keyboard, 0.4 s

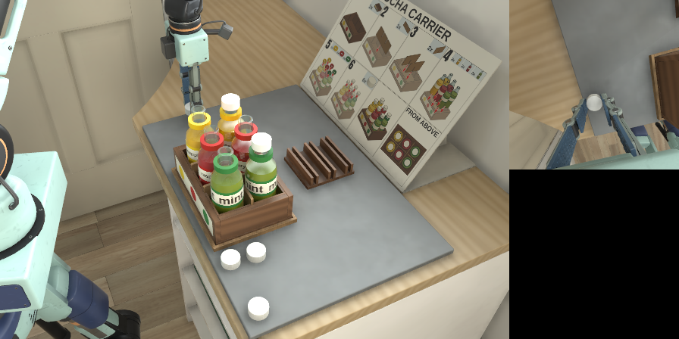R -136 677 951, 0 100 0, 43 0 -90, 32. Base. Camera 738, 0 68 73, 100 0 0

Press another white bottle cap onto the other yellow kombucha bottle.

> d7 r91 s36 x12
